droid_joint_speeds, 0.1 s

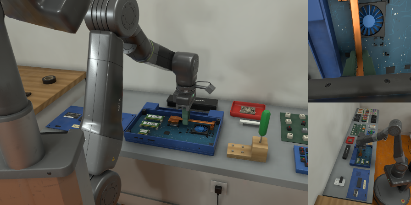R joints 28 30 88 0 61 81, 440 -277 861, 0 1 -100, -94 34 0, 11. Torso joints 326. Base. Camera -486 -192 1438, 88 3 -47, 0 -100 -5

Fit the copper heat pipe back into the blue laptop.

[0.00, 0.04, 0.03, 0.00, -0.07, 0.00, 1.00, 0.000, 0.000, 0.000, 0.00]
